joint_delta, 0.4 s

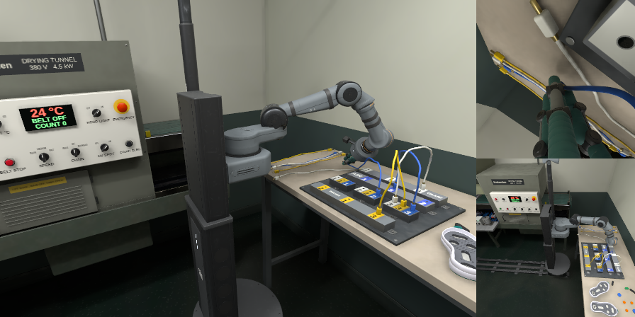R joints -5 35 65 84 38 75 -77, 657 22 894, 24 75 -62, -19 -59 -79, 16. Torso joints 793. Base. Camera -355 -874 1385, 39 86 -34, 90 -43 -5

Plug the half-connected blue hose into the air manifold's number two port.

R506496422521447509549484 B500500500
